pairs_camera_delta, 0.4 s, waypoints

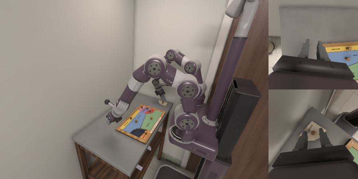R 280 87 1263, 42 75 51, 29 43 -86, 40. L -155 208 858, -42 58 70, 68 -31 66, 27. Base. Camera 691, 3 -90 -44

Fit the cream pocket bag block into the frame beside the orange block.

R: position x=+2 y=+33 z=+19 rotation rx=+0.4 ry=+0.1 rz=+0.4 | L: position x=+0 y=+0 z=+0 | base forward=+0 left=+0 turn_left=+0.0
